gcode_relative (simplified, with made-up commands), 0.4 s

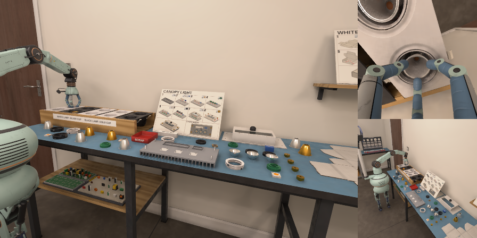R 170 -660 903, 0 0 -100, 60 -80 0, 39, tips 0 -27 147, 24 14 146, -23 14 146. Base. Camera -1078 423 1150, 32 -92 -22, -94 -33 3

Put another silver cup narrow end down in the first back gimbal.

G91 G1 X0.1 Y0.0 Z10.5 A0.0 B0.0 C0.0 S50.9
M100 (thumb) 0.0 -6.4 0.2
M100 (index) 7.0 3.7 0.1
M100 (middle) -7.1 5.2 -0.1
